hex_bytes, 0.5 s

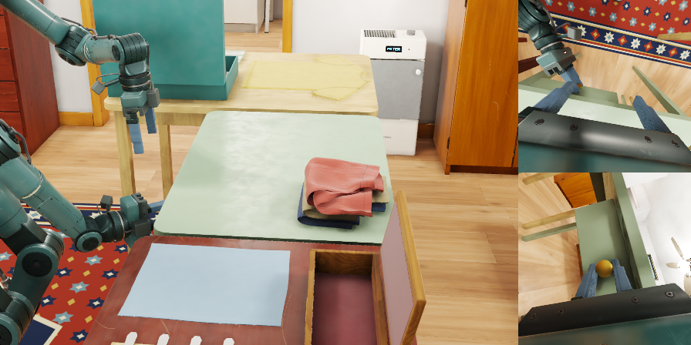R -192 745 1363, 87 0 50, 0 -100 -1, 28. L -262 604 1451, 9 100 -1, 10 0 99, 109. Base. Camera 1414, 0 43 90, 100 0 0

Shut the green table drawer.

8178037D37FB80C8109F0800800800800800800036800800800
